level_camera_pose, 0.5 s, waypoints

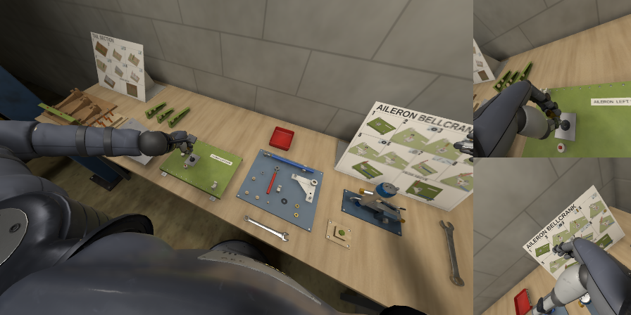R 486 254 212, -49 43 76, 87 29 40, 96, tips 15 -12 123, 21 106 124, 4 106 125, -13 107 122, -28 104 102. L -197 524 393, 14 99 5, 7 4 -100, 1, tips 15 -38 124, 23 -52 125, 5 -57 125, -10 -43 56, -22 -42 51. Base. Head 17 56. Camera 613, 0 83 56, 100 0 0
R622564303451543576587529540096t500500500i500500500m500500500r500500500l500500500 L451631348514599505507504400001t500500500i500500500m500500500r500500500l500500500 B500500500 E500500

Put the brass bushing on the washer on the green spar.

L451632348501600509506509401000t500491497i499504498m501506498l501501500
